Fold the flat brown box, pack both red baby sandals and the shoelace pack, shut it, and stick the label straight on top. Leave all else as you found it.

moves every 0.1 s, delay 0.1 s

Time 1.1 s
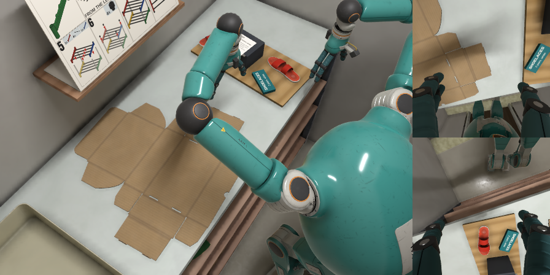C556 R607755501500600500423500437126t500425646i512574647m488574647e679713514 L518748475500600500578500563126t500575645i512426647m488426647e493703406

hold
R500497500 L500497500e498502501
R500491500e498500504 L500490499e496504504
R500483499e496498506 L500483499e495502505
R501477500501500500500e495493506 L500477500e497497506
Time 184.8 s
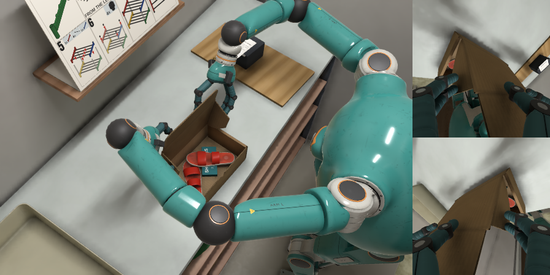C556 R505745445473585454584544532082t500450645i512549647m488550646e573710523 L475744407538585537511456589082t500550646i512452647m488450647e505704335

R512515487507498507500e500495499 L515515491505503509500
R512515488508499506500 L514515492504502509500
R511517489509499504500 L513516492503501509500
R509516490508499504500 L512515493502501508500
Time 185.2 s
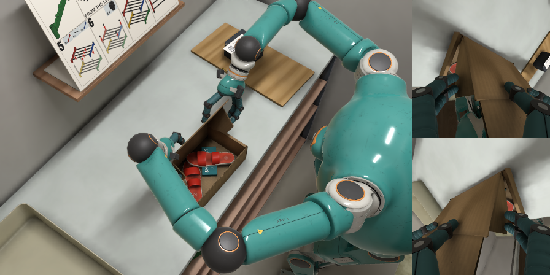C556 R510751440466586463578548539082t500450645i512549647m488549646e573709523 L482750404528587542520452586082t500550646i512452647m488451646e510705321

R507512493506500503500m500498501 L508511495502500506500
R504508496504500502500 L505507497501500504500
R502504498 Lm500502500
L501502500
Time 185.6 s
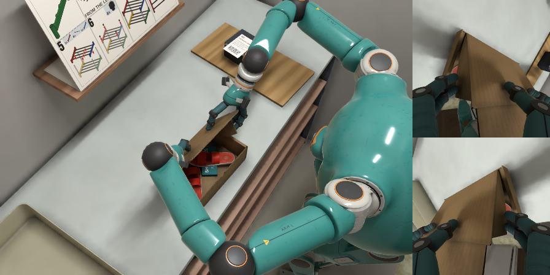C556 R513755437462588469576548544082t500450645i512549647m488549647e571708520 L485754401521588543525453585082t500550645i512452647m488451646e513706314

Rm500498500
Rt500501501 L500500500
R499501500 L500501500500500501500
R501505498502500500500 L501504499500499503500
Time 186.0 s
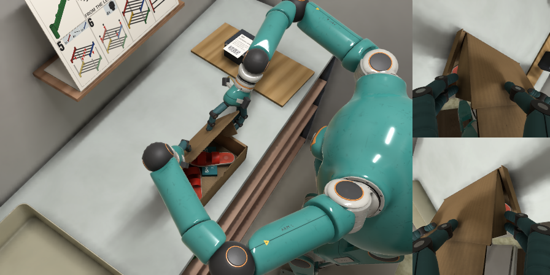C556 R513755437463588470576548544082t500449646i512549647m488549647e571708520 L485755401521588543525453585082t500550645i512452647m488451646e513706313

R503509496504501501500t500501500 L504509497500499504500
R505515494506502502500 L506515496501499506500t500499500
R506519493507502503500m500498500 L507519495501499507500
R506519494508500502500 L507519495500500508500m500502501
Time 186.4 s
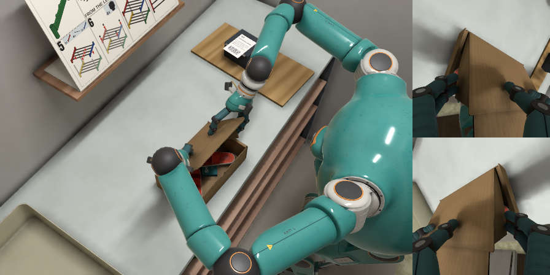C556 R515760436460589476576546546082t500450646i512549647m488549647e569709518 L487759400514589544527454585082t500550645i512452647m488451646e515706310

R505517495509498500500 L506516497498502508500
R503513496511495497500 L505512498495505509500e502496500
R502509496512493494500t500502500 L504509499492507510500
R501505496509494495500 L503505500493506508500
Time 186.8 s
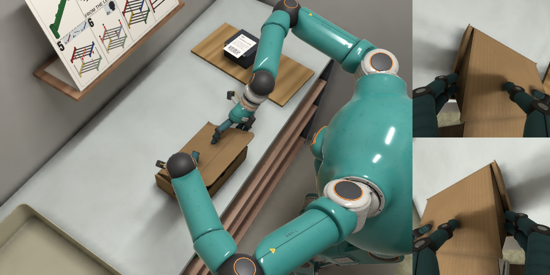C556 R517766434462592487574538556082t500450646i512549647m488549647e564709513 L489765398504592540537462585082t500550645i512452647m488450647e517706307

R500504497506496496500m500497500 L502503501495504505500m500503500
Lm500503500
R500501499501499499500
L500500500m500503499
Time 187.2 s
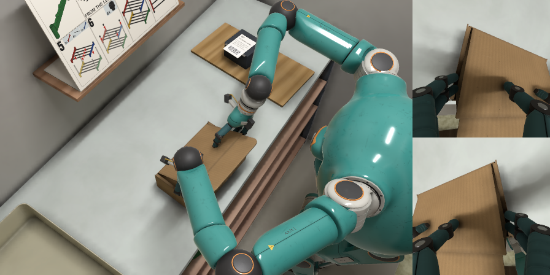C556 R517767433467594492572531562081t500451645i512549647m488550647e561707508 L490767398500594534543469585081t500549645i512452647m488451647e516705309

Rm500496500 Lt500501500
R500500500t500499500
R501496501
R502491502
R505486504499498501500 Lm500502500
R507484504498495502500
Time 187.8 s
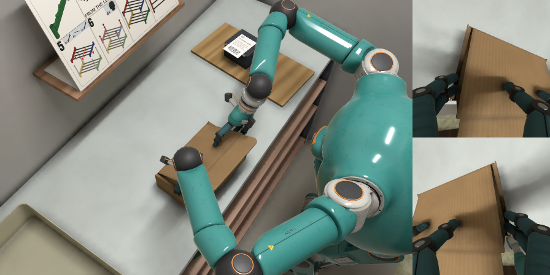C556 R517766434467594492572530562081t500450645i512549647m488548647e561706509 L490766398500594534543469585081t500550645i512452647m488452646e516705309

R509487503496490504500m500501500e514496516
R510492501494487506500m500502500e517500519 Lm500501501
R511495500494485507500m500503500
R511495499493484508500
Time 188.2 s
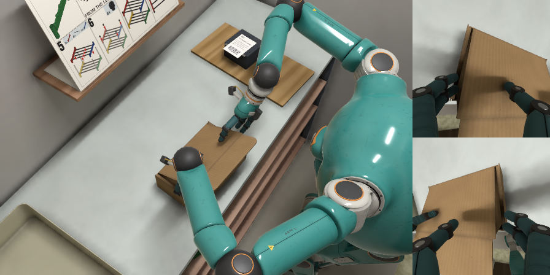C556 R521760435463591483562538569080t500450646i512549647m488547647e567705515 L490766398500594534543469585081t500550645i512452647m488452646e516705309

R511495499493484507500 Lm500501500
R510495500493485507500
R510495499493485508500
R510496499493485508500
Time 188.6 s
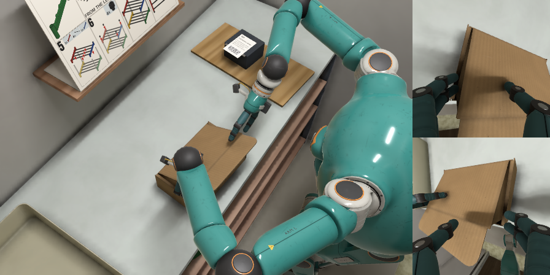C556 R526758434460584464539551576082t500450646i512549647m488549647e576708524 L490766398500594534543469585081t500550645i512452647m488452647e516705309

R510496499493485507500 Lm500501500
R510496499494485507500 L500500500t500500501m500500499
R509499498495487506500 L499497500m500499500
R507503496495489505500e511506507 L497492500
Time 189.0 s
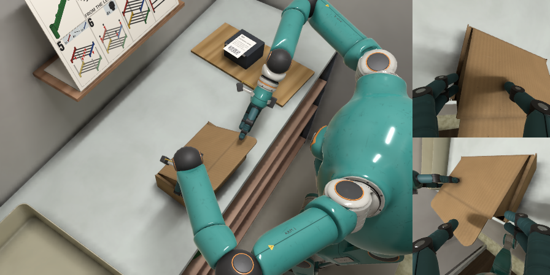C556 R530756433460575447515562577082t500450646i512549647m488549647e585713531 L490766398500594534543469585081t500550645i512452647m488452647e516705309

R505508494497493503500 L494485501
R503511493500497500500 L491481501499500499500
R501508494 L490485501496497496500
R500504498 L491493501493493493500t500500499
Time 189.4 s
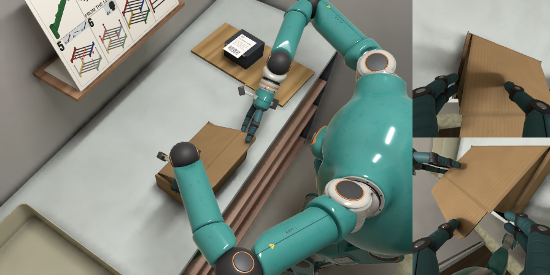C556 R533758430464571440504565576082t500450645i512549647m488549647e586715533 L488761399500594534543470585082t500550646i512452647m488451647e516704310

L493501501491491491500
L493504501490491490500
L493505501490490489500
L493505501490490488500
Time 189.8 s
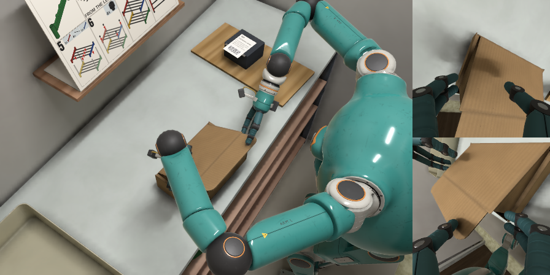C556 R533759430464572440504565576082t500450645i512549647m488549647e586716532 L484760399509597522529476593082t500550645i512452647m488451647e511704318

L493505501490490489500
L493505501490490489500
L494505501490490489500
L495505502490491491500
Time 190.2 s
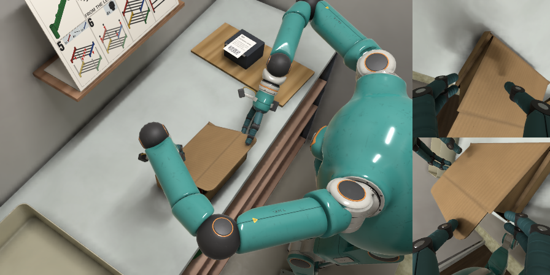C556 R533759430464572440504565576082t500450645i512549647m488549647e586716532 L481762399524597510511487599082t500550645i512452647m488451647e506705329

L497505503489496496500e495498524
L501505504489500501500
Rt500501500 L503503504491503504500
L504502502494504505500
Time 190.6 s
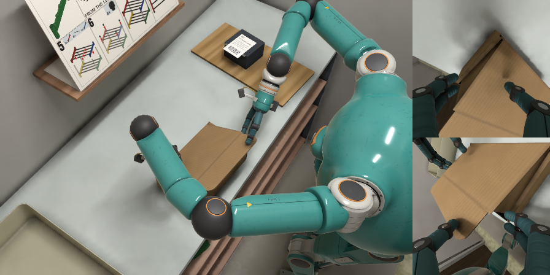C556 R533759430464572440504565576082t500450645i512549647m488549647e586716532 L480764400530595497503503600082t500550645i512452647m488451647e504705339

L502500501
L500500500499501501500
L500501500
hold
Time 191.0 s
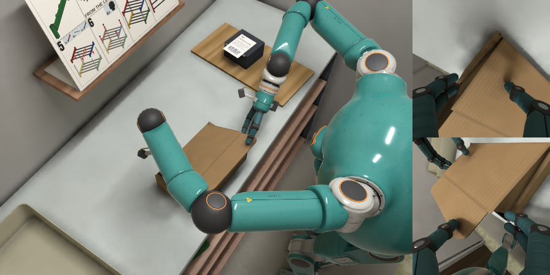C556 R533759430464572440504565576082t500450645i512549647m488549647e586716532 L481764400526596490506509599082t500550645i512452647m488451647e504704341

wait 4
Rt500501501
hold
hold
R498500499500500501500t500501500 L501501501
R497500498499500502500 L502501502
R495499497497500504500 L503500503
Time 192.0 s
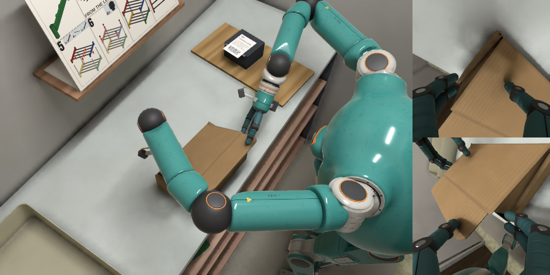C556 R532759430463571440503565575081t500450646i512549647m488549647e586716532 L481765400526596490507509599082t500550645i512452647m488451647e504704341

R494498497496500506500 L504500505500501500500
R493498496495499507500 L504500506
R492498496496499507500 L504501506m500501500
R493499496500499505500t500499500i500498500 L504501504499501501500
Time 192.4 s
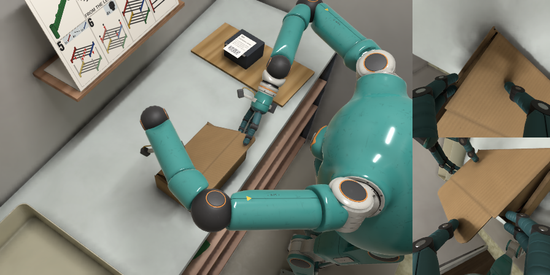C556 R530758428458564436497570571082t500451646i512551646m488549647e586719533 L483765402525596489508509599084t500550645i512452647m488447646e504704342

R496500496504498501500 L503501503498502502500m500506500
R497501495510497497500i500495500 Lm500508501
R497503495514497494500 L502501502499500501500m500510501
R497503494516497493500i500494501 L501500501499500501500m500511501
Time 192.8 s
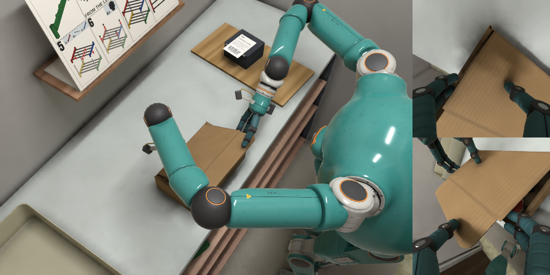C556 R529759427460571441496563578083t500450646i512552646m488549647e583718531 L484765403523596487510511599085t500550645i512452647m488445646e503704344

R498503495517497494500i500493501 L501500501m500506501
R498504495518498494500i500492501e472478473 L502500501499501501500t500494501i500504500m500507501
R497505496518499494500t500502500i500495500m500498500e473477470 L502500502498501501500t500489500i500508500m500510501
R496505497519501494500t500507500i500494500m500495500 L502500501t500485500i500511500m500514501
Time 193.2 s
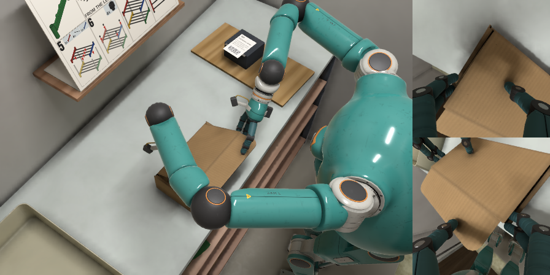C556 R528761426470586459500543590084t500449646i512552647m488549647e572710522 L484765403521597486511512599084t500549645i512453647m488444647e504704344

R496505497519504495500t500510500i500492500m500492500 L502501501498500500500
R495506498519506496500m500494500 L502501500t500490499i500505499m500514500
R494506499518508497500t500507500 Lt500494500i500502500m500511500
R494506500517511499500t500503500i500494500m500501500 Lt500497500i500500499m500509500
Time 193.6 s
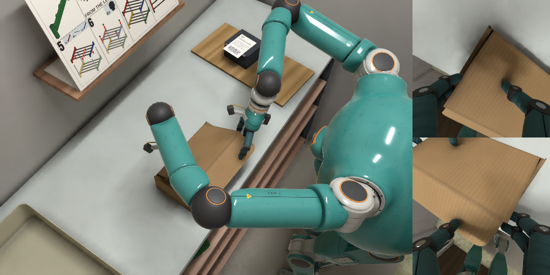C556 R528763425476596483508519598076t500454645i512552647m488542647e562702509 L484765403521597486511512599076t500544645i512458647m488445647e504704344

R493506501516512500500t500501500i500495500m500502500 Lt500500501i500498500m500507500
R492505501515514502500t500499500i500496500m500503500 Lt500501500i500497500m500506500
R491505501513515503500i500497500m500503500 Lt500502500i500497500m500505500
R490505501511516504500t500498500 Lt500503500i500497500m500504500
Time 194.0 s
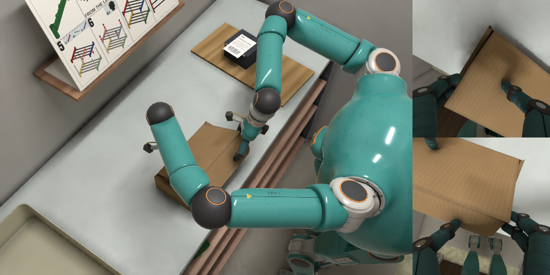C556 R526765425475596507525499597077t500454645i512551647m488544647e555697495 L484765403521597486511512599077t500545645i512456647m488445647e504704344

R490504502510516505500i500498500m500502500
R492503503507513504500 Lt500503500i500498500m500503500
R493502502505509503500t500498500 Li500498500
R495501502503505502500m500501500 Lt500503500
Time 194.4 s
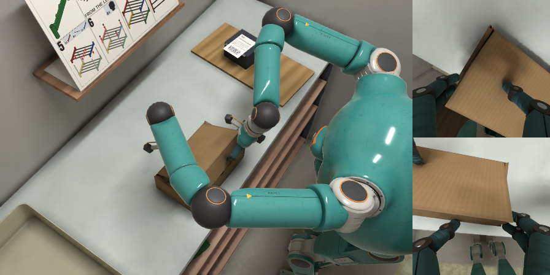C556 R523767426473593523543491590078t500454645i512552646m488546647e552696485 L484765403521597485510513599080t500547645i512454647m488446647e504704344

Lm500502500
Rm500501500
Rt500497500 Lt500501501m500503500
Ri500498500 Lt500499501i500502500m500505500
R498502501501502500500 L502503500500500499500t500498501
R499504500 L502505499501500498500t500497500i500503500m500506500
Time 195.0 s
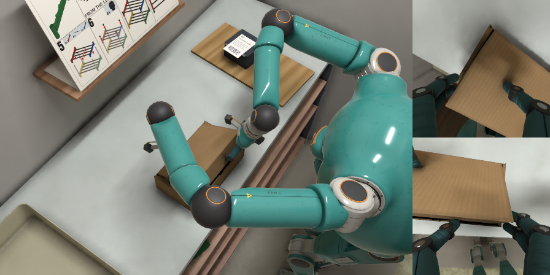C556 R523767426472593525545490588079t500453645i512552646m488547647e552695483 L484765403521597485510513599080t500547645i512454647m488446647e504704344

R500507500502501499500t500498501 L502506499502500496500
R500508500 L503508498503499496500t500498500i500501500m500505500
R501509500502500499500 L503508498504499496500t500499500
R501508500502499499500 L503507498504500496500t500501500i500499500m500504500
